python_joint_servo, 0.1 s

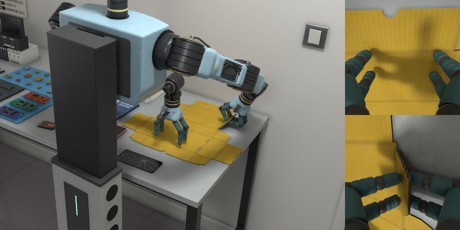R joints 62 23 -93 39 -65 58 -91, 563 -165 12, -2 46 -89, 4 -89 -46, 4, tips 19 -9 109, 19 11 109, -19 11 109, -19 -10 109. L joints 34 8 -80 96 -145 94 172, 296 -54 33, 0 0 -100, -3 100 0, 90, tips 18 53 131, 19 -53 131, -19 -53 131, -19 53 131. Torso joints 791. Base. Camera -972 -872 986, 73 47 -50, 56 -83 5
right.servo_j([1.090, 0.407, -1.622, 0.678, -1.126, 1.012, -1.583])
right.gripper.move(0.004)
right.move_thumb(0.019, -0.009, 0.109)
right.move_index(0.019, 0.011, 0.109)
right.move_middle(-0.019, 0.011, 0.109)
right.move_ring(-0.019, -0.010, 0.109)
left.servo_j([0.595, 0.135, -1.393, 1.677, -2.533, 1.645, 3.011])
left.gripper.move(0.090)
left.move_thumb(0.018, 0.053, 0.131)
left.move_index(0.019, -0.053, 0.131)
left.move_middle(-0.019, -0.053, 0.131)
left.move_ring(-0.019, 0.053, 0.131)
torso.move(0.791)
base.move(0.000, 0.000, 0.000)

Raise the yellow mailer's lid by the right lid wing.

right.servo_j([1.090, 0.401, -1.621, 0.667, -1.125, 1.015, -1.587])
right.gripper.move(0.000)
right.move_thumb(0.019, -0.005, 0.109)
right.move_index(0.019, 0.006, 0.109)
right.move_middle(-0.019, 0.009, 0.109)
right.move_ring(-0.019, -0.006, 0.109)
left.servo_j([0.431, 0.106, -1.368, 1.743, -2.698, 1.718, 3.024])
left.move_thumb(0.018, 0.052, 0.131)
left.move_ring(-0.019, 0.052, 0.132)
